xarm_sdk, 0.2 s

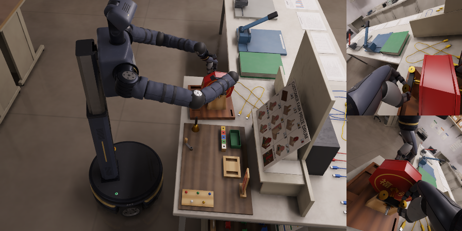R 646 -15 178, 0 2 -100, 28 96 2, 9, tips 16 30 124, 16 63 125, 7 45 63, -10 43 56, -22 42 51. L 610 146 182, -3 -22 -97, -85 -50 14, 10, tips 15 -29 124, 15 -63 125, 7 -45 62, -10 -43 56, -22 -41 51. Base. Camera 45 -1425 1535, 14 67 -73, 98 -18 2
right.set_servo_cartesian([645.9, -14.8, 178.4, 179.1, -0.2, 164.0])
right.set_gripper_position(81)
right.move_thumb(15.6, 29.6, 124.3)
right.move_index(15.8, 62.8, 125.2)
right.move_middle(6.5, 44.5, 62.8)
right.move_ring(-10.0, 43.0, 55.9)
right.move_little(-21.8, 41.7, 51.1)
left.set_servo_cartesian([609.7, 146.4, 182.0, 171.6, -9.9, -58.3])
left.set_gripper_position(85)
left.move_thumb(15.1, -29.3, 124.2)
left.move_index(15.3, -62.5, 125.3)
left.move_middle(6.9, -45.2, 62.4)
left.move_ring(-9.7, -43.4, 55.5)
left.move_little(-21.9, -41.3, 50.9)
base.move(0.0, 0.0, 0.0)

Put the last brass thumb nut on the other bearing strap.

right.set_servo_cartesian([646.0, -14.8, 177.4, 179.1, -0.2, 164.0])
right.set_gripper_position(0)
right.move_thumb(15.9, 39.9, 120.9)
right.move_index(16.4, 53.8, 122.4)
right.move_middle(6.5, 44.6, 62.8)
right.move_ring(-10.1, 43.3, 55.7)
right.move_little(-21.3, 41.3, 51.7)
left.set_servo_cartesian([609.7, 146.1, 180.6, 172.0, -9.7, -58.4])
left.set_gripper_position(0)
left.move_thumb(15.9, -39.2, 121.6)
left.move_index(17.3, -52.4, 122.4)
left.move_middle(6.9, -45.3, 62.4)
left.move_ring(-9.8, -42.8, 55.7)
left.move_little(-21.4, -40.9, 51.8)
